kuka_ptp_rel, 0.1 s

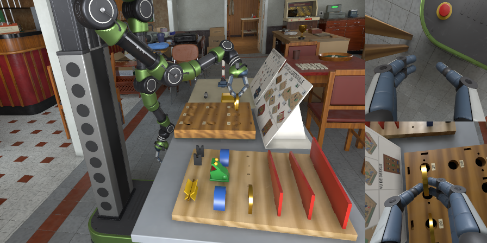R joints -45 39 67 131 95 24, 566 82 904, -5 -57 -82, -100 3 4, 4, tips 0 -12 145, 12 10 147, -12 10 147. L joints 60 -8 38 -15 -60 -34, 126 281 381, 22 -11 -97, -93 -34 -17, 40, tips 0 29 146, 12 -28 147, -12 -28 147. Torso joints 560. Base. Camera 522 -1084 1284, -18 90 -40, 98 16 -7

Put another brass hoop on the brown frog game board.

R: PTP_REL {A1 -0.37, A2 0.55, A3 -2.58, A4 0.05, A5 -1.07, A6 1.77}
R: GRIP(0.0)
L: PTP_REL {A1 -0.04, A2 -0.07, A3 0.13, A4 0.02, A5 -0.04, A6 0.02}
L: GRIP(40.1)
